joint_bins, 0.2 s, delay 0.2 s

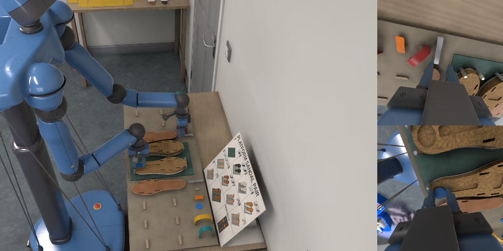R joints -29 -4 108 0 -104 -61, 367 -57 72, 0 -1 -100, 100 0 0, 30. L joints -8 28 63 0 -91 8, 595 147 60, 0 0 -100, 1 -100 0, 34. Torso joints 776. Base. Camera 378 -1263 1526, 13 70 -70, 99 -14 4

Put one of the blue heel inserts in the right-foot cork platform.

128 128 125 128 131 128 0 128 128 128 128 128 128 91 128 128 128 128
